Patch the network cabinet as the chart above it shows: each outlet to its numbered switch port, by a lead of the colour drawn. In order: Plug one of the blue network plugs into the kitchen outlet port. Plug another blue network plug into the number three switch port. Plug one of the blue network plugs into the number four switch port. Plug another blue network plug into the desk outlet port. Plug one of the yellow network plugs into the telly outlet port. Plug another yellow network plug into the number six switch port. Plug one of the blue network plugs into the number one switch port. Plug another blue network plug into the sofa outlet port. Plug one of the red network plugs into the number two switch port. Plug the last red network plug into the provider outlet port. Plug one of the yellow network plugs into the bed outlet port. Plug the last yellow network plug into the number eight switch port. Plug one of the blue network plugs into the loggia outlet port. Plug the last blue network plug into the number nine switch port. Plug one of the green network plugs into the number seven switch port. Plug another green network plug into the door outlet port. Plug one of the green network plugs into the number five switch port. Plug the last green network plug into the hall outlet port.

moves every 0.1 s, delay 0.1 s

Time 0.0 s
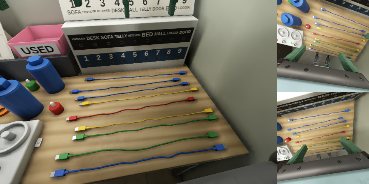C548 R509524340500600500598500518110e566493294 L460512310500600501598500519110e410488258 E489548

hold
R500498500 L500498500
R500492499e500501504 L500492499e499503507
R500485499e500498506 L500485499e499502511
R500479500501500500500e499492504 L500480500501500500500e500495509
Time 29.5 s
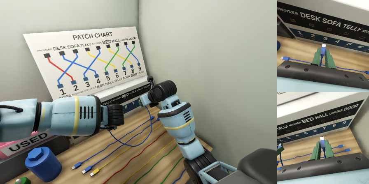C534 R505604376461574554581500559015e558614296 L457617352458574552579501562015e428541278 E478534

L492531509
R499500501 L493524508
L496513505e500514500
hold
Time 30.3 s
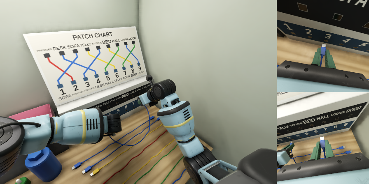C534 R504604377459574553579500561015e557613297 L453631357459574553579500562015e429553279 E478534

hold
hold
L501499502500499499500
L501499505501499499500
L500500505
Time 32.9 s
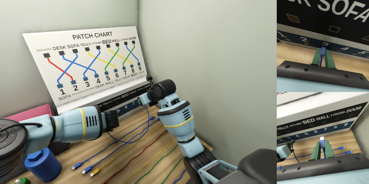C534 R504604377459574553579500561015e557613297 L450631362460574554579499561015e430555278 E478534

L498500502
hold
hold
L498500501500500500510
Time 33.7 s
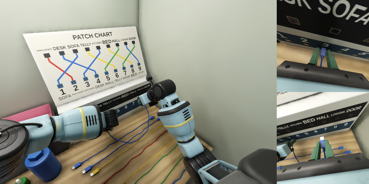C534 R504604377459574553579500561015e557613297 L449631363460574553579499562025e430555279 E478534

L505486493500500501500
L508476489
L511469486499500501500
L512464484
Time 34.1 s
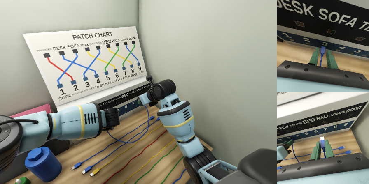C534 R504604377459574553579500561015e557613297 L451625360459574553579499561025e429550279 E478534

R499500499 L512461481
R495500497 L509463474500497500500
R488500493 L502469465500494500500
R481500489499499500500 L494479458500491500500
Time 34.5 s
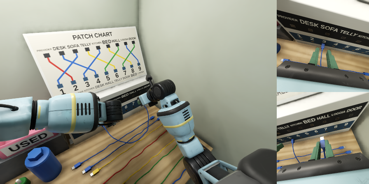C534 R503604376459574553579500561015e557613297 L456609351458574553578500562025e425537277 E478534

R476500486 L487490454499488500500
R470500483 L483496453499487500500
R464501480 L483498455500488500500
R464504488 L486499465500491500500
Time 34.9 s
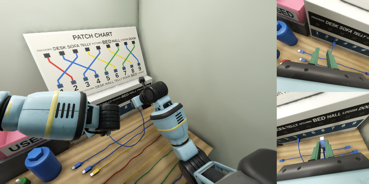C534 R493605370459575552579500562015e551614295 L452604332451574545568500574025e418529273 E478534

R468509505 L491500479499494500500
R474511517 L496501492
R481510520 L499501498
R489506515
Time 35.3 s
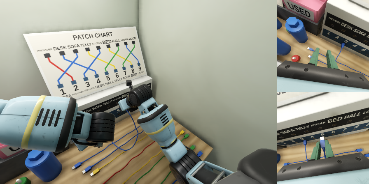C534 R479608371459575552579500561015e543612295 L448603322447574541561500579025e414528271 E478534

hold
hold
hold
hold
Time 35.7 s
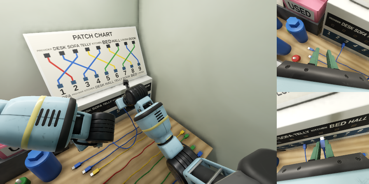C534 R476609374459575552579500562015e541610297 L448603322447574540561500579025e414528271 E478534

hold
hold
hold
hold
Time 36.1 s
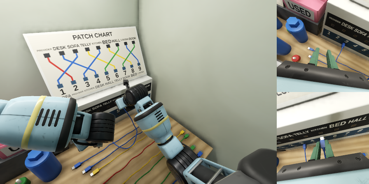C534 R476609374459575552579500562015e541610297 L448603322447574540561500579025e414528271 E478534

R498501501
R496502502500501499500
R495502505
R494500507
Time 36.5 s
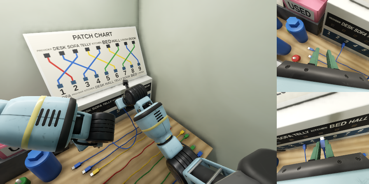C534 R476610375460575553579500561015e541610297 L448603322447574540561500579025e414528271 E478534

R493500508
R493500508
R494500508
R495500507
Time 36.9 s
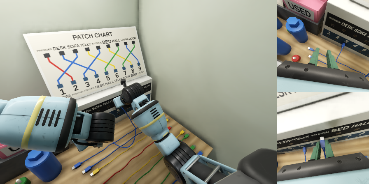C534 R473610378460575553579500561015e538607299 L448603322447574540561500579025e414528271 E478534

R496501506
L500500501
hold
hold
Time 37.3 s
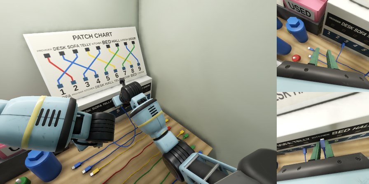C534 R472610380460575552579500561015e537606300 L448603322447574540561500579025e414528272 E478534

R495501507
R493501510
R493501510
R493501509
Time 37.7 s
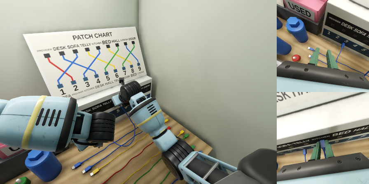C534 R471610381461576552579500561015e536605301 L448603322447574541561500579025e414528272 E478534

hold
R494501508
R498501504
R501500499
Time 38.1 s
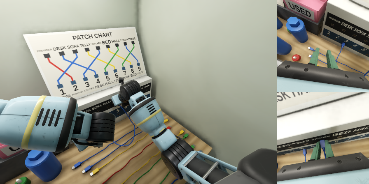C534 R471610381461576552579500561015e536605301 L448603322447574541561500579025e414528272 E478534

R502500498
R501500499
R499500501
R497500503
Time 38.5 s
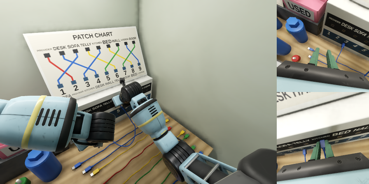C534 R472610380460575553579500561015e538606300 L448603322447574540561500579025e414528271 E478534

R497500504
hold
hold
R498501503501500500510
hold
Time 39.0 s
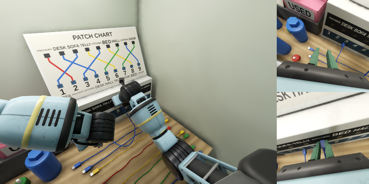C534 R471610380460576552579500561015e537605301 L448603322447574540561500579025e414528272 E478534

hold
R499500501
R502496497500500501500
R507487491501500502500
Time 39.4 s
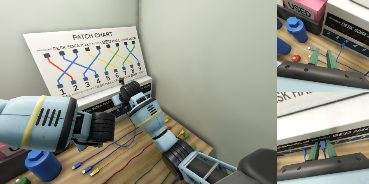C534 R471610381460575553579499561025e537605300 L448603322447574540561500579025e414528271 E478534

R518483484501502501500 L500500499500498500500
R531484480501506501500 L501500498500496500500
R540491484500511501500 L501501496500494500500
R543499493499516500500 L501501495500491501500
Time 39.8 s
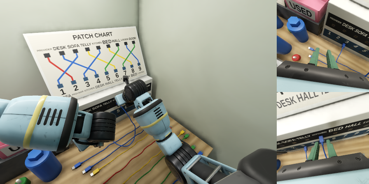C534 R479604375461574555581500558025e541609298 L448603322446575539558500581025e415528272 E478534

R544504500499518499500 L501502494500489501500
R545505502500519500500 L501502494500489500500
R545505502500519500500 L501501493500488500500
R544505502500519500500 L502501492500487500500
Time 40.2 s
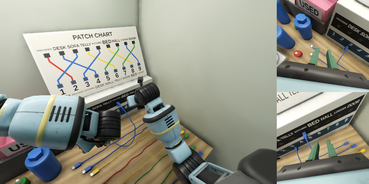C534 R497604373475574563593500536025e548614294 L448604319440574530546500589025e418530273 E478534

R543506502499519500500 L502502492500486500500
R542506502499519500500 L501502492500484500500
R538507504500519500500 L499504493500484500500
R529509506500519500500 L496507494500483501500e508504503
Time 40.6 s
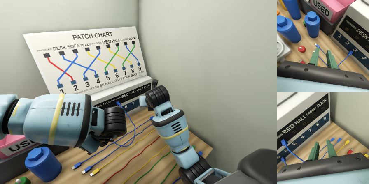C534 R516606374494574567600501508025e553618291 L449605316435574517525500597025e421532275 E478534

R520513508500519500500 L491510495500482501500e510499502
R513515510500519500500 L488513497500482500500e506502502
R507516512500518499500 L486515498500482500500
R501518513499518500500 L484518499500481500500
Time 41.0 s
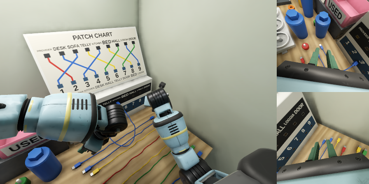C534 R526612377513574566598501480025e551618290 L445609314433574500499500600025e424534276 E478534

R498517514500518500500 L483517500500481500500
R497519514500518500500 L483519500500482500500
R496520514500517500500 L483521500500482500500
R496522513500517500500 L483523501500482500500
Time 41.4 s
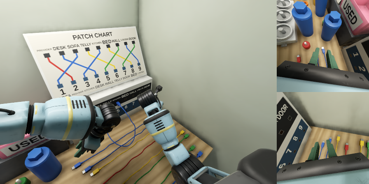C534 R526619383531574560589500454025e544615292 L439617313436574480471500596025e423542277 E478534

R495527512500517500500 L485528503500482500500
R494532512500516501500 L488532504500483501500
R494534510500513501500 L491534505501486501500
R495531507500510500500 L494531505501490500500
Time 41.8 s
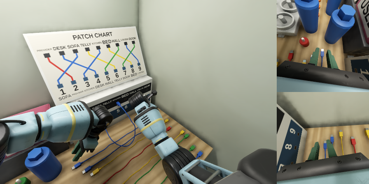C534 R524631389545574550574500433025e536609296 L432629314443574463446500584025e424554277 E478534

R497522504500507500500 L497522504500494500500
L499510502500497500500
R499502500
L500500500
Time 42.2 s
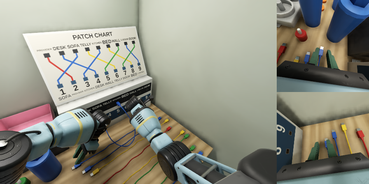C534 R523640391550574544566500425025e533604299 L430638316448574457437500578025e429563277 E478534

hold
hold
R502505499 L499506499
R504511498 L499511499
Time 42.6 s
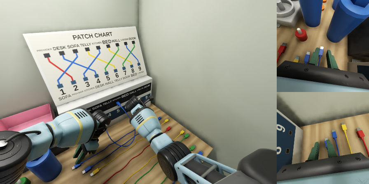C534 R523641391550574545566500425025e533604299 L430638316448574458437500578025e429563277 E478534

R504514498 L500514498500501500500
R503513498 L500514499
R503512498 L500514499
R504512497 L501513499
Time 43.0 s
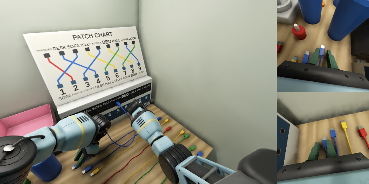C534 R524646390550574545566500425025e534606298 L430644315448574458438500578025e430566277 E478534

R503507498 L501507499
L500503499
hold
hold
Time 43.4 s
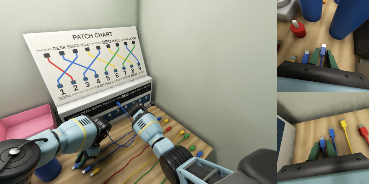C534 R525649389550574545566500425025e535608297 L430647315448574458438500578025e431569277 E478534

R500500500500500500475 L500500500501500500475
hold
hold
hold
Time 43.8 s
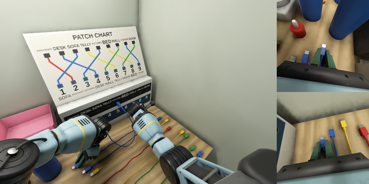C534 R525649389550574545566500425015e535608297 L430647315448575459438499578015e430569277 E478534

R500498500 L501498500
R501488498 L502487498
R502476494500499500500 L505475496500501500500
R506467487500495499500 L509466491500505500500
